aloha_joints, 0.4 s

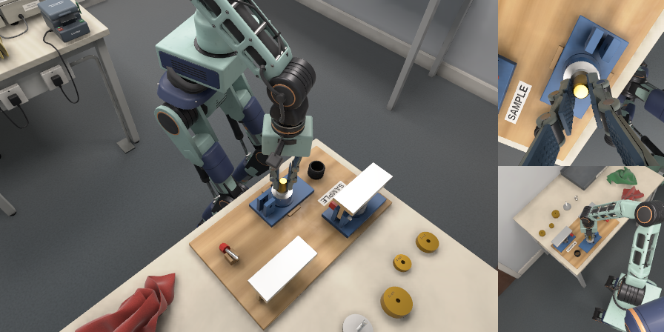R joints -94 -43 -122 117 -49 47 67, 364 -272 96, 2 0 -100, -91 -42 -2, 19. Torso joints 363. Camera 535 -726 777, -30 53 -79, 87 50 0
[-1.647, -0.745, -2.132, 2.049, -0.863, 0.829, 1.167, 0.13, 0.363]

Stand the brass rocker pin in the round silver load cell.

[-1.648, -0.745, -2.134, 2.050, -0.866, 0.826, 1.169, 0.24, 0.363]
